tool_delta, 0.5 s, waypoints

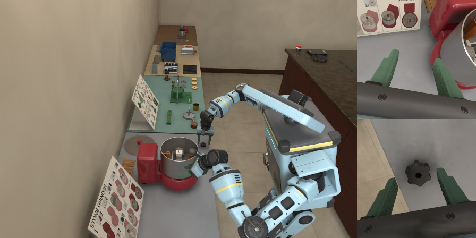R 203 1163 1460, -1 100 -1, -100 -1 7, 62. L 48 913 920, -66 70 29, 40 0 91, 54. Base. Camera 1197, 1 56 83, 100 -2 0

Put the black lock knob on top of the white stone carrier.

R503503515500499505500 L500500500 B500500500
